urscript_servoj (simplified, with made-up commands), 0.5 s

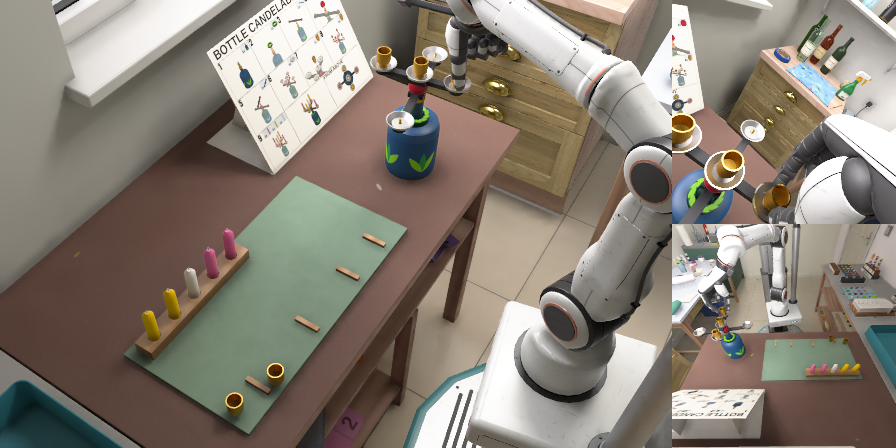R joints 34 -12 100 -56 86 36, 392 -342 1058, 1 0 -100, 0 -100 0, 9, tips 16 45 177, 27 87 178, 9 63 98, -14 59 88, -31 57 79. Torso joints 321. Camera 187 834 1934, 24 -62 -75, -93 -37 1
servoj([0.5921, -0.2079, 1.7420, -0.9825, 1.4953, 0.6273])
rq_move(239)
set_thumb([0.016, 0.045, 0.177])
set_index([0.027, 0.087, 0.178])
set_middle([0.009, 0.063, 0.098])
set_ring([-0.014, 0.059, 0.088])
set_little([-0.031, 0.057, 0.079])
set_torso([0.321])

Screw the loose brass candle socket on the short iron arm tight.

servoj([0.5909, -0.2066, 1.7404, -0.9821, 1.4962, 0.6281])
rq_move(224)
set_thumb([0.020, 0.041, 0.176])
set_index([0.023, 0.094, 0.177])
set_little([-0.031, 0.058, 0.079])
